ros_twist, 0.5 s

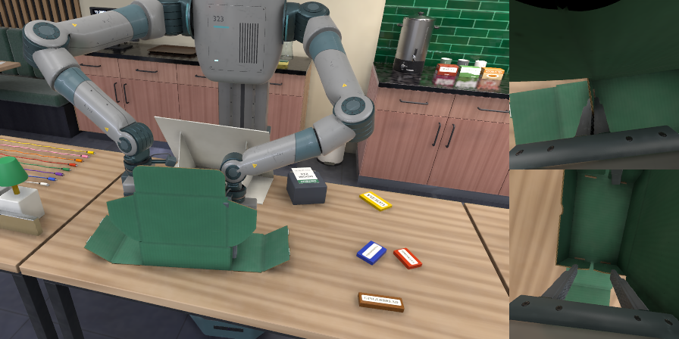R 562 -188 93, 0 0 -100, 100 7 0, 79. L 568 61 17, 18 1 -98, 6 -100 0, 3. Base. Camera 1335 182 724, -87 -7 -48, -11 99 4

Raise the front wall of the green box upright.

right_twist: {linear: {x: 0.003, y: 0.000, z: -0.001}, angular: {x: -0.01, y: 0.00, z: 0.01}}
right_gripper: {position: 0.074}
left_twist: {linear: {x: -0.039, y: -0.004, z: 0.004}, angular: {x: 0.01, y: -0.34, z: 0.00}}
left_gripper: {position: 0.024}
cmd_vel: {linear: {x: 0.000, y: 0.000}, angular: {z: 0.000}}
